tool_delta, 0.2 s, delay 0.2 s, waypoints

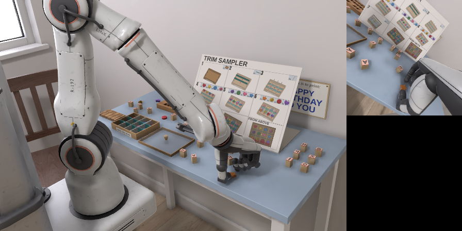R 138 622 826, 2 100 2, 70 -3 72, 15, tips 25 41 154, 24 93 156, 9 62 105, -14 57 94, -30 55 84. Base. Camera 623, -4 43 90, 100 8 0

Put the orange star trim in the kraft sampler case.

R500500504500500500501t500500500i500500500m500501499r500500500l500500499 B500500500
